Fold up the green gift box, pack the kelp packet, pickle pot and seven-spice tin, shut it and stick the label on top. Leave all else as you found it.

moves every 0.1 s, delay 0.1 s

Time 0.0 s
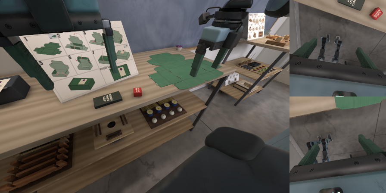C543 R551543330500600501587500549110e616499290 L467528296500600500587500549110e413503249

hold
R500497500 L500497500
R500491499e500490498 L500491500e501501504
R500484499e500481496 L501484499e502498507
R500478500501500500500e499476495 L501478499e504490505
R501473500e498475495 L500473499501500501500e506483501
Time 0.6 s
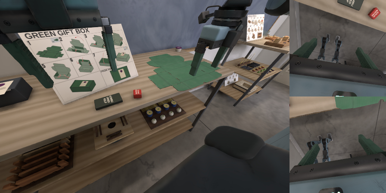C543 R551542331500600501587499549110e615498290 L467527297500600500587500549110e414507252

R501475500e498476496 L500475500e504481499
R500480500e499478497 L500479500500500500500e502480498
R499480500e499478498 L500480500e502480497
R500480500e499478497 L500481500e502480497
R500481500e499478497 L500481500e502480497
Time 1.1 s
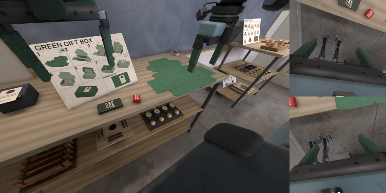C543 R549540334500600501587499549110e613496291 L466526299499600501587500549110e414507253

R500481500e499479498 L500481500e502481498
R500481500e499478498 L500482501e502481498
R500486501e500479499 L499487501e500483498
R499494501499500500500e500485501 L499494501e499490499
R499500501 L499500501499500499500e498499500
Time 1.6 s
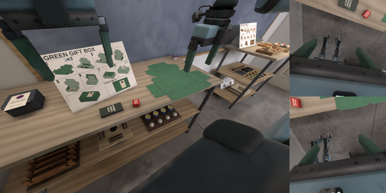C543 R547543337500600501587500549110e611497294 L463529303499600501587500549110e413510256

hold
hold
hold
hold
R500500500
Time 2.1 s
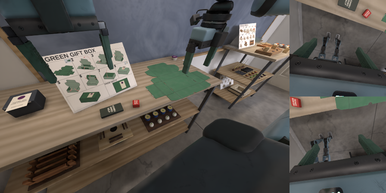C543 R547544338500600500587500549110e610497294 L463530303500600500587500549110e413510256

L502500500500500499500
L505501500500500498500
L508501499500499496500e499499499
L511502499500499494500e497500498
L513502499500499492500e496501498
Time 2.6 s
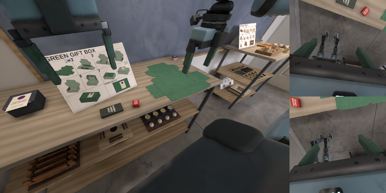C543 R547544338500600500587500549110e610497294 L467530303506600500586495550110e412510256

L516502498499499490500e496503499
L519501496499498488500e495503499
L523500495498497486500e494503498
L525499494497496485500e494503498
L527498493496496483500e494504499
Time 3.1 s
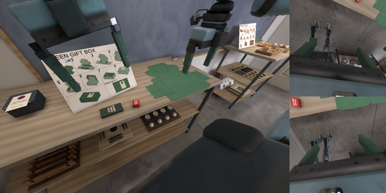C543 R547544338500600500587500549110e610497294 L478531300529596497581477555110e410512255

L529495492495495481500e492506498
L530492491493494480500e492507498
L530488490491493479500e492505497
L531484489490492478500e492504497
L530479489488491477500e491506497
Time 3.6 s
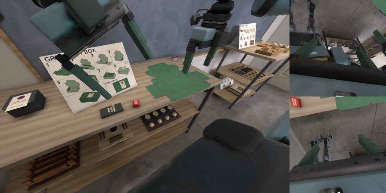C543 R547544337500600500587500549110e610497294 L494526295563577491560459568110e406514254

L528476490485490476500e490509497
L525473492482489475500e490509497
L522469494480488475500e489507495
L518466497478487475500e489508495
L513466501476487475500e489511496
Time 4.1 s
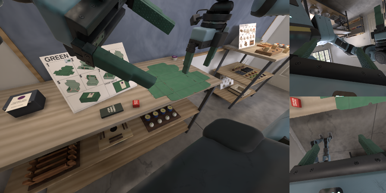C543 R547544337500600500587500549110e610497294 L508508291594532489521471594110e401517252

L508465506474487475500e490509496
L503466511471486475500e489509495
L497470516469486476500e489511495
L492475521467486477500e490510495
L488481526466485478500e488510493
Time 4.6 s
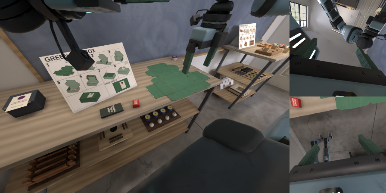C543 R547544337500600500587500549110e610497294 L508493298599491508494520598110e395522249

L484488529465485479500e490509494
L480498532463485479500e490511494
L477506533463485481500
L475515533463485482500
L473525531462485483500
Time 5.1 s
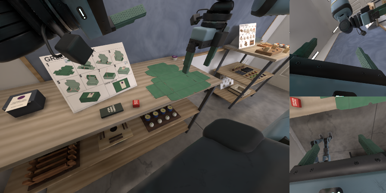C543 R547544337500600500587500549110e610497294 L497494316584476548490581558110e390527246

L472534528462484485500
L473541523463484486500e492507493
L473548517463484488500e493511495
L474553510464485490500
L474557503465485491500
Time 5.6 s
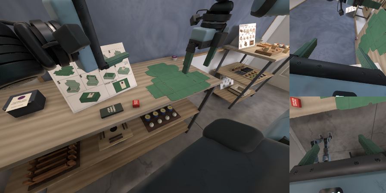C543 R547544337500600500587500549110e610497294 L482518327561505579506599489110e385532242

L476557496466485493500e494504493
L477558490467485495500e494507494
L478556483468486496500e495505494
L479554478470486498500e495504494
L480549474472487500500e496504495
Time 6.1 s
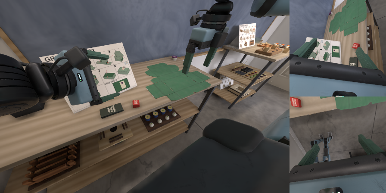C543 R547544338500600500587500549110e610497294 L469549320541549577526574438110e381536238

L481546471474488500500e497503495
L482541469475489501500e496504495
L484535469477490502500e496505496
L485531469480491503500e497503496
L486527470482492504500e498502497
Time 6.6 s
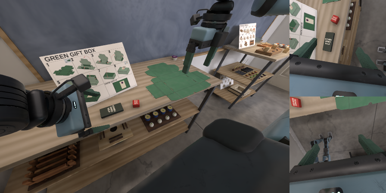C543 R547544337500600500587500549110e610497294 L459570303525580555540543419110e379538235

L488522471484494504500e499503498
L489518474486495503500
L490515478488495503500
L492511481490496503500
L494508485492497502500
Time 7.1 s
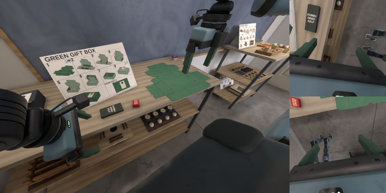C543 R547544338500600500587500549110e610497294 L453580289515592535546525415110e378539233

L495506490494498502500
L497503494
L499501497e500503500
hold
hold
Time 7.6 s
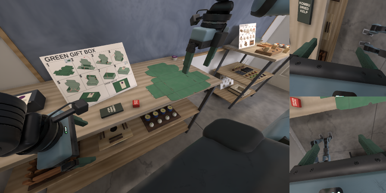C543 R547544338500600500587500549110e610497294 L452581286513594530547521414110e377540232

L501499501500500500500
hold
L500500500
R502500500
R504500501501499501500
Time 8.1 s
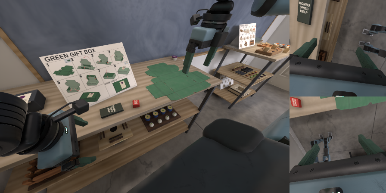C543 R547544338500600500587500549110e611497294 L452581286513594530547521414110e377540233

R506500503502499502500
R507500504502499503500e509506496
R509501504502498503500e510507495
R510502504503498504500e513511494
R511503505503497505500e514515495
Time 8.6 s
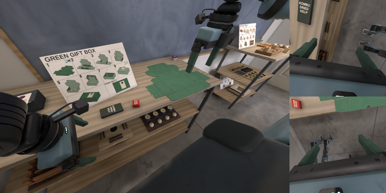C543 R552544339494600505585503552110e616502292 L452581286513594530547521414110e377540233

R512503506503496505500e515517495
R512505507504496505500e516519495
R511507507504496506500e516522496
R509509506503495507500e515526498
R507511506504494507500e514530500
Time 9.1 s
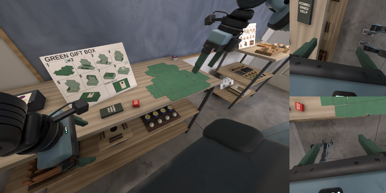C543 R558547343482598510580509559110e625513289 L452581286513594530547521414110e377540233

R503512506504493507500e512532502
R499513507504491507500e509531504
R494514507505490507500e506534507
R488514507506489508500e503537510
R483513506506487508500e499537513
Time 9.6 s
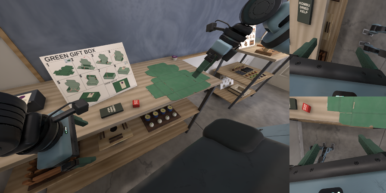C543 R556554347466593514567513573110e629532292 L452581286513594530547521414110e377540233

R477511506507486507500e495533516
R470509505508485506500e491533519
R464507503509483506500e486531522
R459508500507483506500e481527524
R454514493502483505500e474525528
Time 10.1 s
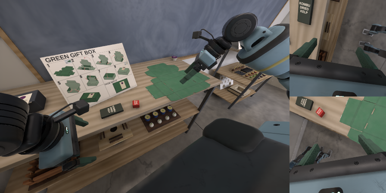C543 R539560349451586515541508591110e623550304 L452582286513594530547521414110e377540233

R450517485497484503500e470521529
R449519479495485500500e467516529
R450517476496484499500e464511528
R451515473497483498500e461506527
R454512470499484496500e461500525
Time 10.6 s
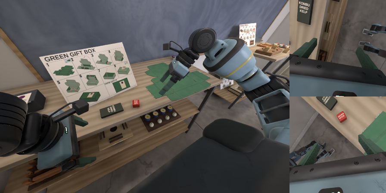C543 R512569338449586493511514598110e604558320 L452581286513594530547521414110e377540233

R457511468500484495500e460496523
R461509468501484494500e458492521
R466509469503484493500e459488518
R471509470504485492500e461485515
R475509472505486492500e463482512
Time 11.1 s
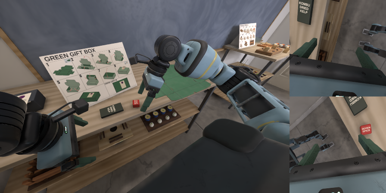C543 R491574321465592483483511598110e582552331 L452581286513594530547521414110e377540233

R480509475506487492500e466483509
R484509477506488492500e467481506
R487508480507489492500e469480504
R490508483507491492500e471480502
R493508486507492492500e475483501
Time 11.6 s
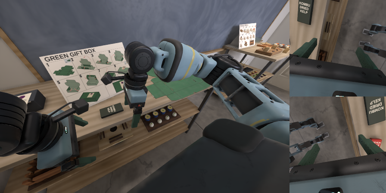C543 R482579309484598489463504593110e564542334 L452581286513594530547521414110e377540233

R496507489506493493500e478482499
R497506492506494494500e483485499
R498505494506495494500e483485498
R499505495505496495500e486488498
R500503497503497496500e490491498
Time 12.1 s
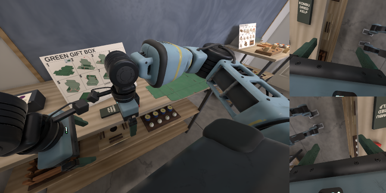C543 R481583305496600499453499588110e554534333 L452581286513594530547521414110e377540233

R500502498502498497500
R500501499502499499500
hold
hold
hold
B500499500
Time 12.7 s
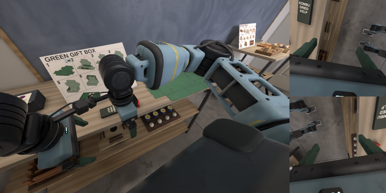C543 R481584304499600502452498587110e552533333 L452581286513594530547521414110e377540233

B500497500
B501495500
B501493500
B502490499
B502487499
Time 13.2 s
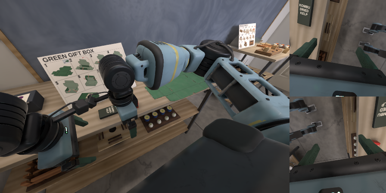C543 R481584304499600502452498587110e552533333 L452581286513594530547521414110e377540233

B502485499
B502483500
B503481500
B504479499
B504477499
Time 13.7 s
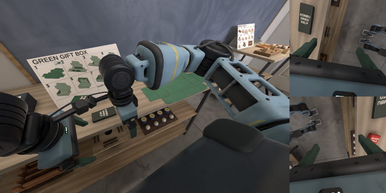C543 R481584304499600502452498587110e552533333 L452581286513594530547521414110e377540233

B504474499
B504472499
B504471499
B504470499
B505468498
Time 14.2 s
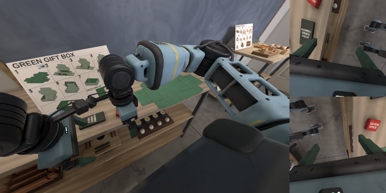C543 R481584304499600502452498587110e552533333 L452581286513594530547521414110e377540233

B505467498
B505465499
B505464499
B506463498
B506462498
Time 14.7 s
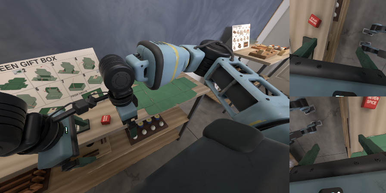C543 R481584304499600502452498587110e552533333 L452581286513594530547521414110e377540233

B506462499
B506461499
B505460498
B505460498
B506460498
